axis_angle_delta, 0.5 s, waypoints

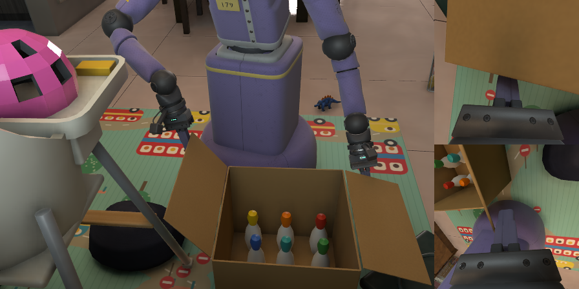R 377 -58 390, 8 29 -95, 18 -94 -28, 0. L 202 403 232, 46 35 -82, 32 -92 -21, 0. Camera 1106 411 1014, -71 -37 -59, -41 91 -7

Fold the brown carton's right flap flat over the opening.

right position: -2.4 8.0 3.5; rotation: -0.71 0.65 -0.27 1.5
left position: 0.0 0.0 0.0; gripper: 0.0
